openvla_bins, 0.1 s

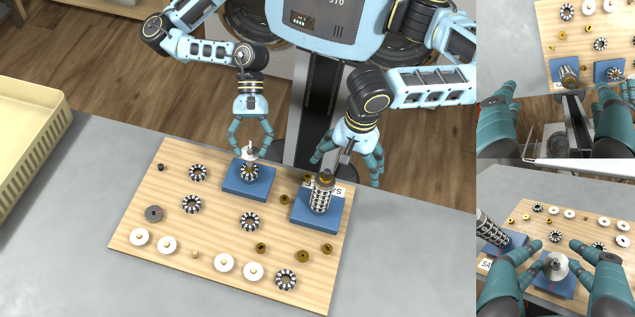R 29 -19 1191, 0 99 10, -100 0 0, 38, tips 19 -27 131, 19 27 131, -19 28 131, -19 -27 132. L 227 11 1044, 0 59 81, -90 -36 26, 112, tips 19 66 131, 19 -66 131, -19 -66 131, -19 66 131. Camera 1111, 0 -59 -81

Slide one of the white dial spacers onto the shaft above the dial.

128 134 136 128 128 128 87 128 128 128 128 128 128 128 128 128 128 128 127 128 128 128 128 128 128 255 128 128 128 128 128 128 128 128 128 128 128 128
